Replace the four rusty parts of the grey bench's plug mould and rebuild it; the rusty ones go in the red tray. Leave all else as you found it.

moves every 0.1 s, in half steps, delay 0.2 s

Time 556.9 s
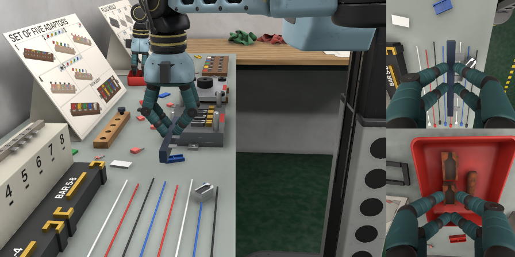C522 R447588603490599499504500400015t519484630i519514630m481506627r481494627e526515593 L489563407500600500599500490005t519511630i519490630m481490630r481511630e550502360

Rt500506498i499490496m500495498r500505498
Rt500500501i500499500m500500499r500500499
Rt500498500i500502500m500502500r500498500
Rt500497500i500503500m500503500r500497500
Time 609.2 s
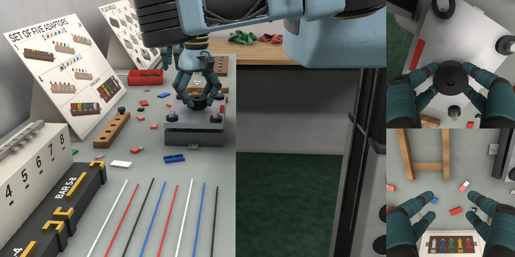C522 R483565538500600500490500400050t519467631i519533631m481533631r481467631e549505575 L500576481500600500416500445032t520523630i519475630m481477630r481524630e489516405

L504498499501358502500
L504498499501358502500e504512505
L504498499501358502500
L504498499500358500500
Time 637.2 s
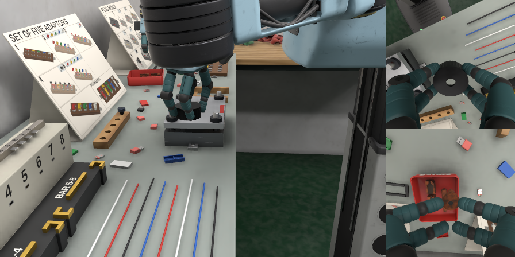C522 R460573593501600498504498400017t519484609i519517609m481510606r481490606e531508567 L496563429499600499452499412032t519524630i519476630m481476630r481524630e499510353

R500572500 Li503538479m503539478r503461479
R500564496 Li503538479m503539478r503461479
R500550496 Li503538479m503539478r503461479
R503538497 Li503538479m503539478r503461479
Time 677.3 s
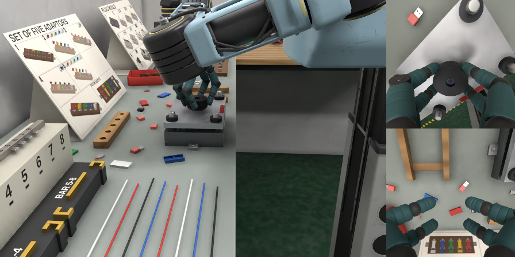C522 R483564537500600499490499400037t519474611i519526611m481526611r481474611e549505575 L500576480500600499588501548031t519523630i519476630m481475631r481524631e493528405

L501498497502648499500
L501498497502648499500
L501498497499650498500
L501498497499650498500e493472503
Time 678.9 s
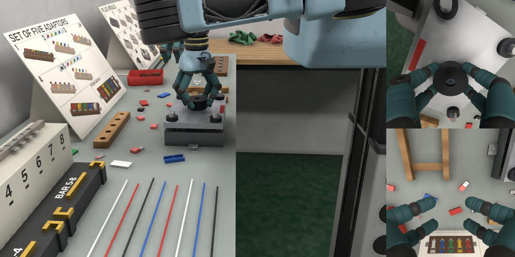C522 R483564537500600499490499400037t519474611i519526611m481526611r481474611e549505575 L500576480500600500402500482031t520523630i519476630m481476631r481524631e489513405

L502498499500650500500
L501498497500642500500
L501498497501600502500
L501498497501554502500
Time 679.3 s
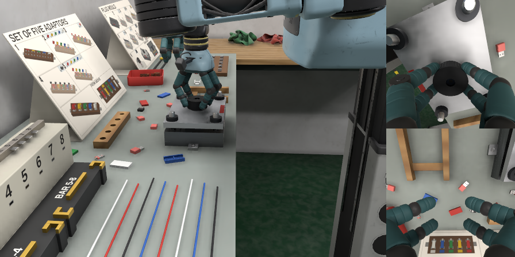C522 R483564537500600499490499400037t519474611i519526611m481526611r481474611e549505575 L500576480501600500422501563031t520523630i519476630m481476631r481524631e489511406

hold
hold
hold
hold
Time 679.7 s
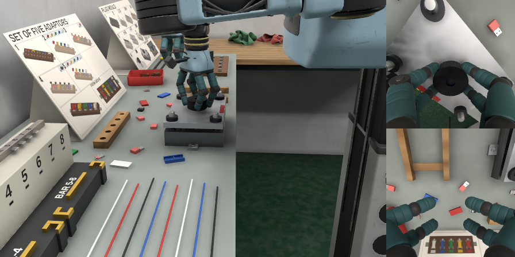C522 R483564538500600499490499400037t519474611i519526611m481526611r481474611e549505575 L500576480500600500438500579032t520523630i519476631m481476631r481524631e489511405

Lt499489497i501519494m501518494r501481494
L501498497500504500500t500499500i500499500m500501500r500501500
Lt500502500i500498500m500498500r500502500
Lt500504500i500496500m500496500r500504500
Lt499507500i500494500m500493500r500507500
Lt499509500i500493500m500493500r500507500
Lt499506500i500495500r500505500
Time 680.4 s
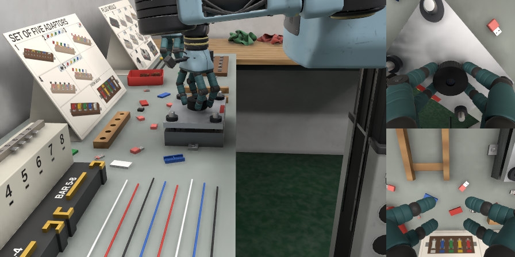C522 R483564537500600499490499400037t519474611i519526611m481526611r481474611e549505575 L500576480500600500439500580040t520528630i519472631m481472631r481529631e489511405

Lm500497500r500502500
Lt499500501m500499500
hold
L502498499
hold
L502492499
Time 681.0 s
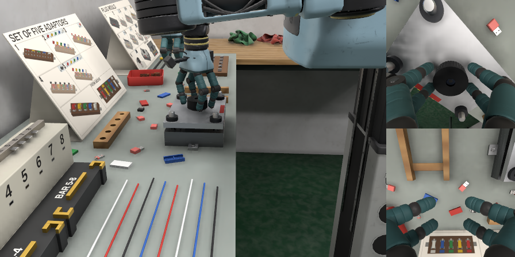C522 R483564537500600499490499400037t519474611i519526611m481526611r481474611e549505575 L500576480500600500440500580050t518533631i519467631m481467631r481533631e489511405

L501484497e499486503
L503466497
L503446497
L501430493
L499422487
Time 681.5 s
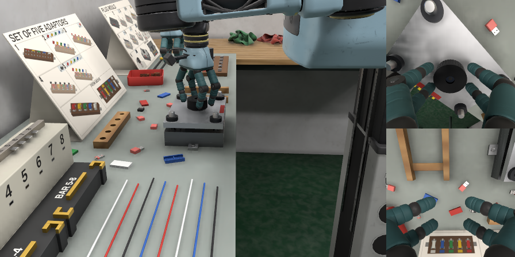C522 R483565537500600499490499400037t519474611i519526611m481526611r481474611e549505575 L500573480500600500440500580050t518533631i519467631m481467631r481533631e488508405

L498422475
L500426461
L497436439
L494448410
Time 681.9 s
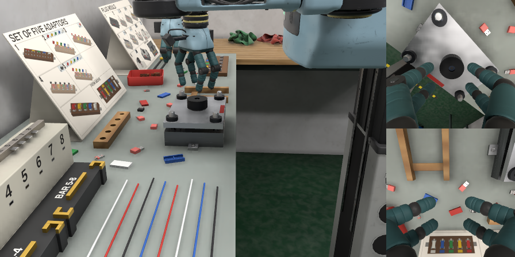C522 R483565538500600499490499400037t519474611i519526611m481526611r481474611e549505575 L500560478500600500440500580050t518533631i519467631m481467631r481533631e487503402

L490462383e498484387
L489480364e507490372
L487492356e519492361
L489498356e532500355
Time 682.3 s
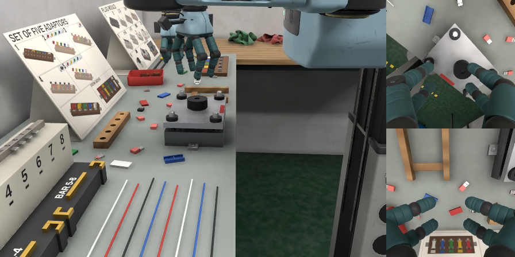C522 R483564538500600499490499400037t519474611i519526611m481526611r481474611e549505575 L499552463500600501440499580050t518533631i519467631m481467631r481533631e487499384

L490500364
L493500380
L494502405
L497502432
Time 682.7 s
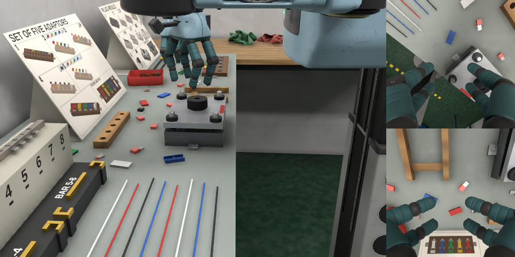C522 R483564537500600499490499400037t519474611i519526611m481526611r481474611e550505575 L497551440499600501440499580050t518533631i519467631m481467631r481533631e493500361

L499502460
L500500478
hold
hold
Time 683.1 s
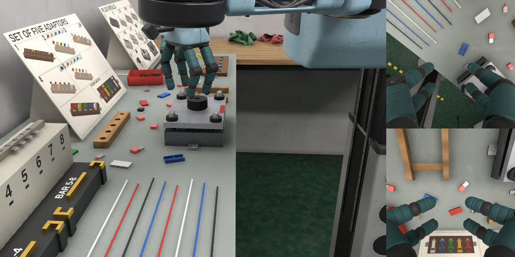C522 R483564537500600499490499400037t519474611i519526611m481526611r481474611e549505575 L496551429500600500440500580050t518533631i519467631m481467631r481533631e498501353

hold
hold
hold
hold
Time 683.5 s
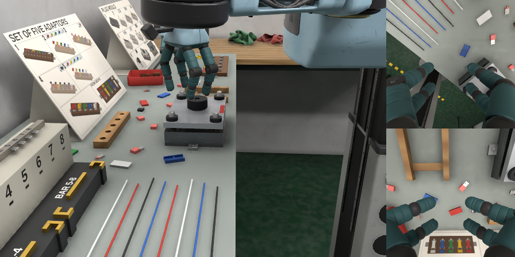C522 R483564537500600499490499400037t519474611i519526611m481526611r481474611e549505575 L496551429500600500440500580050t518533631i519467631m481467631r481533631e498500353

hold
hold
hold
hold
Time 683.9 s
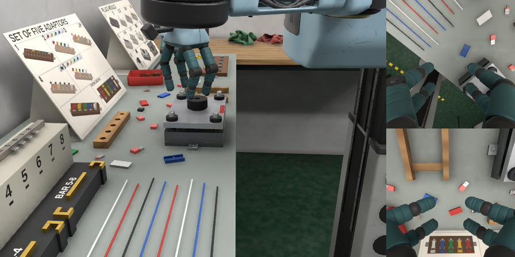C522 R483564537500600499490499400037t519474611i519526611m481526611r481474611e549505575 L496551429500600500440500580050t518533631i519467631m481467631r481533631e498500353

done
